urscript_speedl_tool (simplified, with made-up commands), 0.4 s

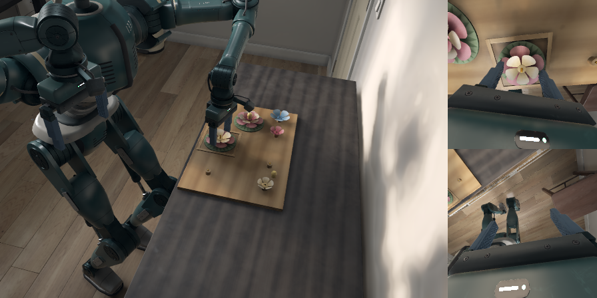R -256 500 611, 0 100 0, -49 0 -87, 110. L 31 788 952, 0 100 -1, -53 0 -85, 74. Base. Camera 832, 4 67 75, 100 -5 0

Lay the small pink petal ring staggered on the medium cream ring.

right: speedl(in_tool([0.000, 0.000, 0.000, 0.00, 0.00, 0.00]), a=5)
right: rq_move(0)
left: speedl(in_tool([0.045, -0.046, -0.076, 0.00, 0.00, -0.06]), a=5)
left: rq_move(133)
set_base([0.000, 0.000, 0.000])
